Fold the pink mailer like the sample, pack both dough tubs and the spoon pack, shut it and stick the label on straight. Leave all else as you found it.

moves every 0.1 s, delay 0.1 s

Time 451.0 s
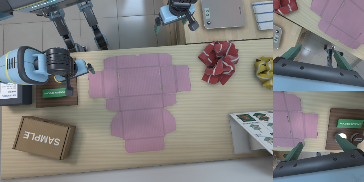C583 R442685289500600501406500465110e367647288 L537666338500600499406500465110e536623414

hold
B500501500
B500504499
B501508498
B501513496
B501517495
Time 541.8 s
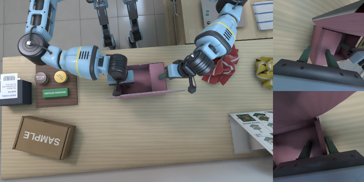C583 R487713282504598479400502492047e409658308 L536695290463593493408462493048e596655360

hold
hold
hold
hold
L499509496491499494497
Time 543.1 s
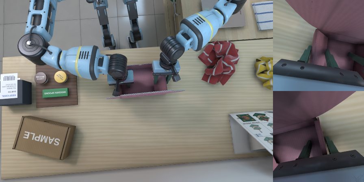C583 R487713282504598479400502492047e409658308 L534704285497588453400494494045e595650359

L507504497493499498465
L505501498497501500500
L504501498498501501491
L502501498499501501493
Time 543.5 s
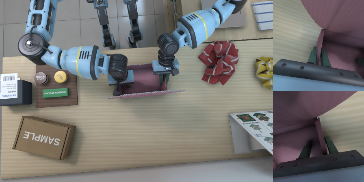C583 R487713282504598479400502492047e409658308 L537706284506580440400500491013e596651361

L502501498500500500493
L501501498500500500494
L500501498500500500495
L500501498500501501495
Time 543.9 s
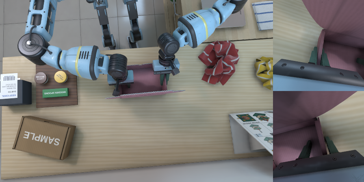C583 R487713282504598479400502492047e409658308 L538706284506580440400500490010e597651361

L500501498500501501495
hold
hold
hold
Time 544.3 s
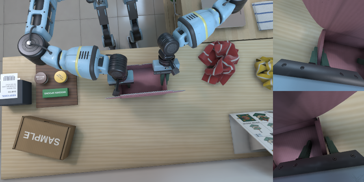C583 R487713282504598479400502492047e409658308 L538706284507580440400501490008e597651361

hold
hold
hold
hold
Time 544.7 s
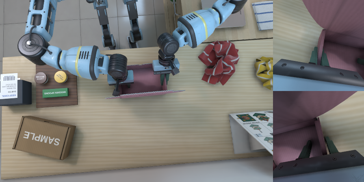C583 R487713282504598479400502492047e409658308 L538706284507579440401501490008e596651361

L499504499500501501508
L499507499499500500500
L499510499
L500513499500500500508
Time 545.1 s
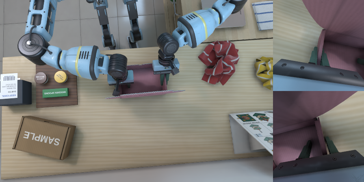C583 R487713282504598478400502492047e409658308 L538707284507578438401501490009e597652361

L500516499
L500516499
L500518499
L499519499
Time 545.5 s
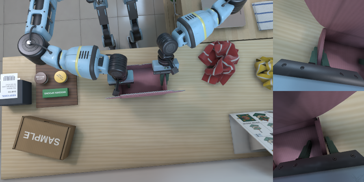C583 R487713282504598478400502492047e409658308 L538708284508579439401501489009e596652360

L499520498
L500521498
hold
hold
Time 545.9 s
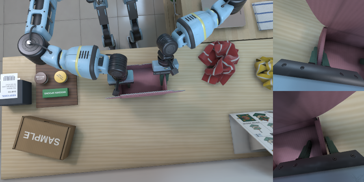C583 R487713282504597478400502492047e409658308 L538709284508580440401501489010e596653360

hold
hold
hold
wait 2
L501522498498499498510
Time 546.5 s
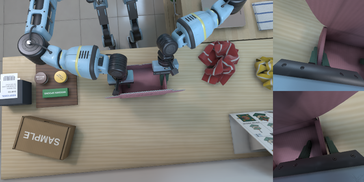C583 R487713282504597478400502492047e409658308 L538709284508580440401501489009e596653360

L501523498498498496504
L501524498
L500523498497498498500
hold
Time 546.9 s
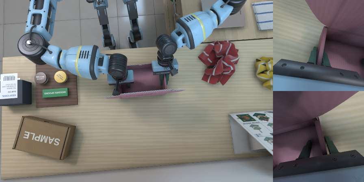C583 R487713282504597478400502492047e409658308 L538709285509580441401503489013e595653359

hold
hold
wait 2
R501493501499498502500 L500515497496499499505
R501473500497498502497 L499508496496500501511
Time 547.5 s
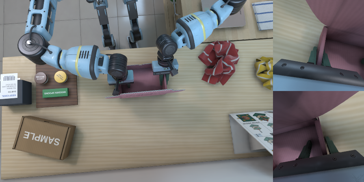C583 R487713282504597478400502492047e409657308 L538710285509581442401503489014e596653360

R500453498496499501497e501471504 L500500496495501501500e501507500
R495449499497501501500e498469506 L500490496496501501500e505496504
R485464498499507500500 L501473499500501501500e502483506
R473482498501515498500 L502456503504500501497
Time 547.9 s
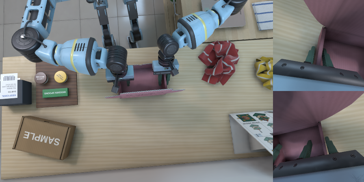C583 R486695282502596473400500492045e407646310 L538706284505580441400500491024e597650361

R461496497503522497500 L505450505507501502500
R453503496504526497504 L509452505508502505493
R451506496504527496500 L518456503509504510500
R451506496504527496500 L525459502510506514494
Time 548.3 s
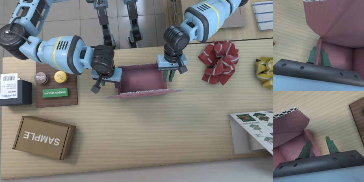C583 R471693281499597477402504520049e397646311 L540688286500585448400496493014e598643365

R451507496504528497500 L528459501510507516500
R452507496505527497504 L528460501510507515493
R451506496505527497500e465504516 L528460501510507515500
R450506496504528496500 L527462501510506515500e498495500
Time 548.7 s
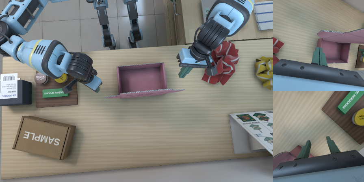C583 R448695278496599485422506562053e377650318 L553667288473589463404472501000e603642371

R451505497504527496500 L517477501506504510500
R451505497504527497504 L505492500
R451507496504527497500
R451506496504527497500 L499501500
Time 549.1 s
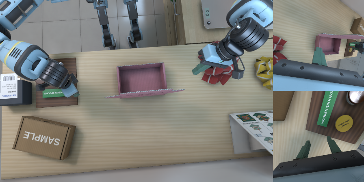C583 R429697276496600492449505586057e367652323 L558659288461587471408460503000e602641371

R451505496504527497500
R455505496504526497500
R472504498503516498500
hold
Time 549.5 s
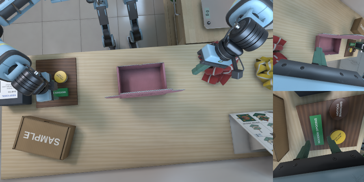C583 R408699274500600499487501599057e357656331 L558659288461587471408460503000e602641371

R500500500
hold
hold
hold
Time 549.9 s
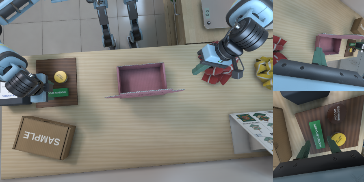C583 R406700274500600500492500600057e356656332 L558659288461587471408460503000e602641371

hold
hold
R501499500 L500500501
hold
hold
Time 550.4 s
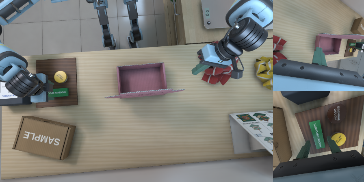C583 R406699274500600500492500600057e356656332 L558659288461587471408460503000e602641371

hold
R499515499
R498529499e496507501
R498530499e497506502
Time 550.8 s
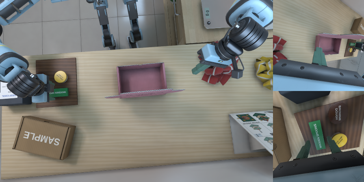C583 R406703274500600500492500600057e356657332 L558659289461587471408460503000e602641371

R499522500499500500497
R500512500
R500504500500500500497
hold
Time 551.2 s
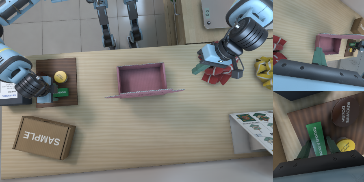C583 R406711273500600500492500600051e355659332 L558659288461587471408460503000e602642371

R500500500500500500497
hold
R500500500500500500497
hold
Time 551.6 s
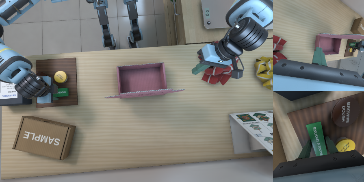C583 R406711273500600500492500600045e355659332 L558659288461587471408460503000e602642371

R500500500500500500497
hold
R500500500500500500497
hold
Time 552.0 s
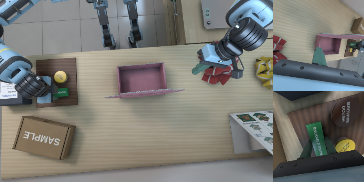C583 R406711273500600500492500600040e355659332 L558659288461587471408460503000e602642371

R500500500500500500497
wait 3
R501477500
R504455501
R517450504
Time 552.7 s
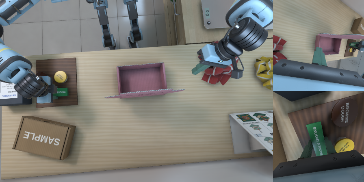C583 R406708273500600500492500600039e355658332 L558659288461587471408460503000e602642371

R530459507
R542474510
R550488512e523488483
R554496514e526489482
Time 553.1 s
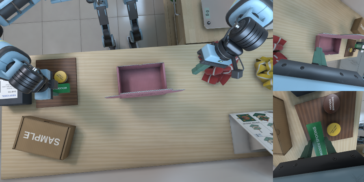C583 R420690277500600500491500600039e364650326 L558659288461587471408460503000e602641371

R554497514e528491482
R553499514e530494482
R554498513e534493482
R555498513500499499500e537492483
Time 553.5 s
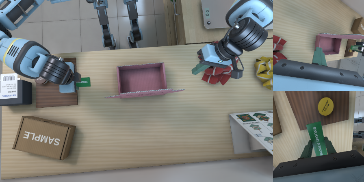C583 R440689283499600500492500600039e374648320 L558659288461587471408460503000e602641371

R555498512e541492484
R554499510e542494486
R555499508e545494488
R555499506
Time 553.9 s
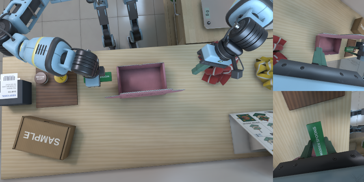C583 R464688289500600500491500600039e391644313 L558659288461587471408460503000e602642371

R555500504
R555501504
R555500504
R555502503
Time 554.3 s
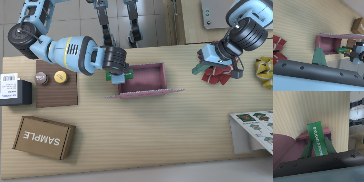C583 R488688292500600500491500600039e413643311 L558659288461587471408460503000e602641371

R551507503
R535523502
R517539501
R504545500
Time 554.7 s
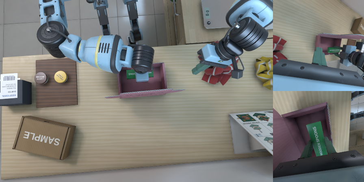C583 R508693294500600500491500600039e433645312 L558659289461587471408460503000e602641371

R500542499e499518496
R499532499
R500522500500500500509
R500511500
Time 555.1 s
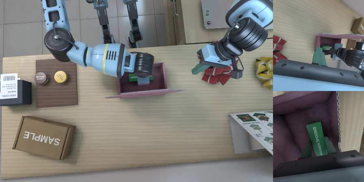C583 R509710294500600500491500600039e434653311 L558659288461587471408460503000e602641371

hold
hold
hold
hold
R500478500
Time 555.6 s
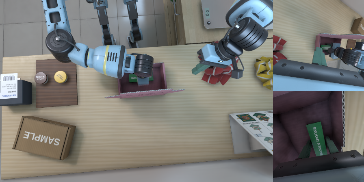C583 R509713294500600500491500600048e434655311 L558659288461587471408460503000e602641371

R500456500
R500446500
R495452500500499500500
R479467498499494502500
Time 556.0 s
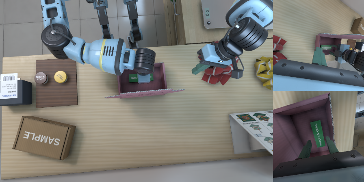C583 R509695294500600500491500600048e434648312 L558659289461587471408460503000e602641371

R461482496498489504500
R451493496497487504500
R448497497497486504500
R449500497497486505500e455495501
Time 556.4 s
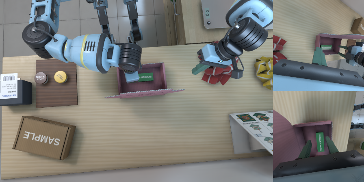C583 R490688292495600495472503596048e417642311 L558659288461587471408460503000e602641371

R449501497497486505500
R449501497497487505500
R449502498497487505504
R449504499497485505500
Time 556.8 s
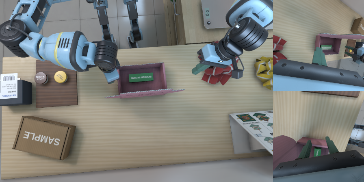C583 R470688290491599489455506589048e402641312 L558659288461587471408460503000e602641371

R449506501496483506507
R449507502496482506500
R450508503496481507506e455505519
R450510503496481507500e454506523
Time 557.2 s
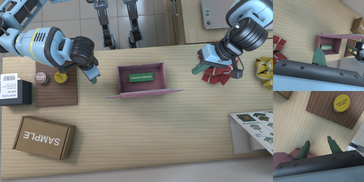C583 R448691290487597480433507574065e382644317 L558659288461587471408460503000e602641371

R450510503496481506507
R450510504496482506500
R450510504495482507506
R450510504496482507500
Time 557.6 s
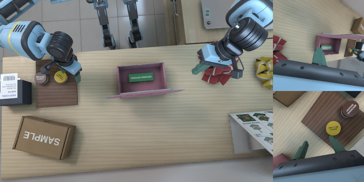C583 R426695291486594469415504552078e362648327 L558659288461587471408460503000e602642371

R454509504496483506500
R471506503498489504500
hold
hold
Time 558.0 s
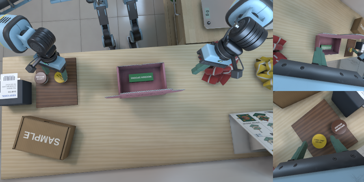C583 R410698292487591462406500534078e347655342 L558659289461587471408460503000e602642371

hold
R500500500500500500500
hold
hold
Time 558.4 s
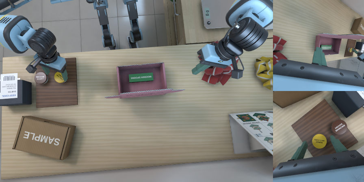C583 R411698292486591462406500534078e347655342 L558659288461587471408460503000e602642371

hold
R500515499
R500528498e499506500
R500530498
R500521499499500500497
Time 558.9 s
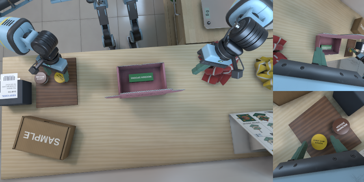C583 R411705291486592462406500534078e347657342 L558659288461587471408460503000e602642371

R500512500
R500504500500500500497
hold
R500500500500500500497
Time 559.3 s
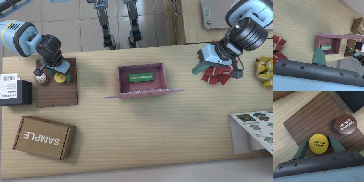C583 R411710291486591462406500534072e347659342 L558659288461587471408460503000e602642371

hold
R500500501500500500497
hold
R500500500500500500497
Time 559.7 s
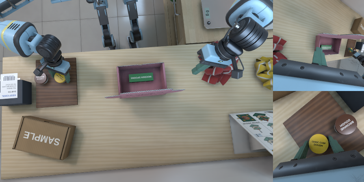C583 R411710291486591462406500534066e347659342 L558659288461587471408460503000e602642371

hold
R500500500500500500497
hold
R500500500500500500497
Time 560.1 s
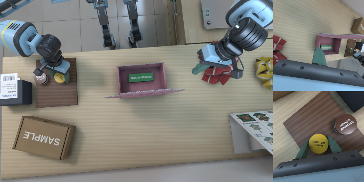C583 R411710291486591462406500534060e347659342 L558659288461587471408460503000e602642371

hold
R500500500500500500497
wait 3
R501477499
R505456498
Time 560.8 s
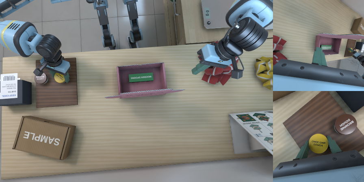C583 R411710291486591462406500534058e347659342 L558659288461587471408460503000e602642371

R517451495500499500500
R529461492500498500500e523477477
R540474488500493500500e528479473
R547487486500489500500e531484472
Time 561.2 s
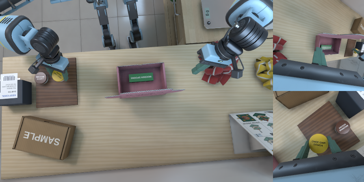C583 R418692289487591461405500532058e352651336 L558659289461587471408460503000e602641371

R551495486500488500500e537489470
R552497485500490500500e538490472
R552497485500490500500
R551497486500490500500
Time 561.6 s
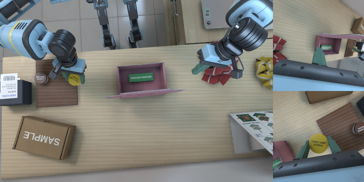C583 R439689284493591460401500517058e368645324 L558659288461587471408460503000e602641371

R552497488500491500500 L500499500
R553497491499492499500
R553498494499493499500
R553499497500495500500e547493488
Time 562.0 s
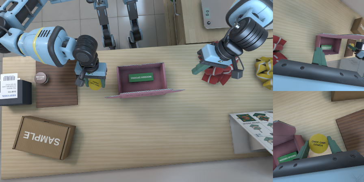C583 R465687279499591460400500502058e392643314 L558659288461587471408460503000e602641371

R553499500500497500500
R554499503499497500500
R554500504499497500500
R553499504500497499500
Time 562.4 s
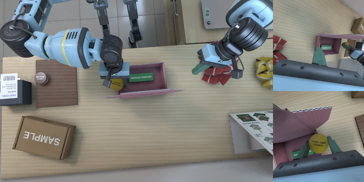C583 R485687280500591460400499498058e408641311 L558659288461587471408460503000e602642371

R553499503500497499500
R553501503500497500500
R552505503500497500500
R546511501499497500500
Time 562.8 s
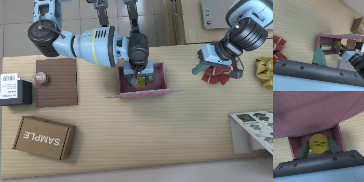C583 R511687282502592460400500493058e435642314 L558659288461587471408460503000e602642371

R529525497
R512538493
R502543491500500499500
R500539492
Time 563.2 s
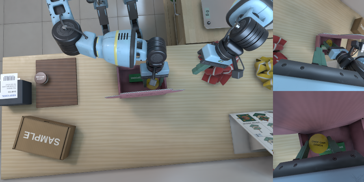C583 R522700281503591460400499491058e443650315 L558659288461587471408460503000e602642371

R500530496
R500520499500500500516
R500510500
hold
